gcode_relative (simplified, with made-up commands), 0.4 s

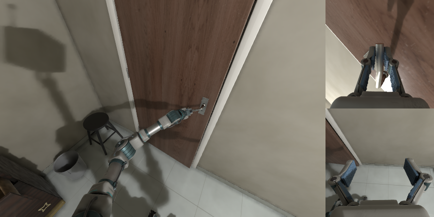R 358 -447 1136, 87 -1 -49, -1 -100 1, 96. L 788 123 960, 86 -30 -42, 52 52 68, 16. Base. Head 24 43. Camera 125 42 1578, 67 30 -68, 41 -91 1

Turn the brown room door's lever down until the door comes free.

T2 G91 G1 X-22.3 Y14.8 Z6.9 A5.5 B-1.0 C-2.2 S0.0
M100 (base) -0.1 -0.2 0.0
